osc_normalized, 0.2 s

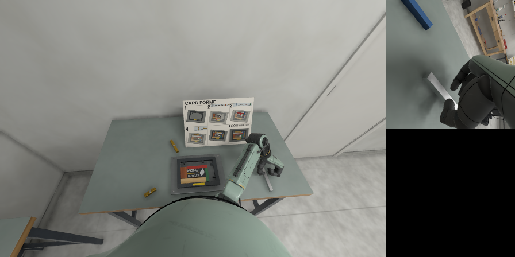R 506 -329 23, -43 -1 -90, 25 -96 -11, 11, tips 22 35 129, 23 78 131, 8 52 90, -13 48 80. Base. Head 10 50. Camera 106 13 826, 63 11 -77, 17 -99 0

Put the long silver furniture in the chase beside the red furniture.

[0.001, -0.001, -0.065, 0.000, 0.000, 0.000, 0.81, 0.000, 0.000, 0.000, 0.000, 0.000, 0.000, 0.000, 0.000, 0.000, 0.000, 0.000, 0.000, 0.000, 0.000, 0.000, 0.000, 0.000]
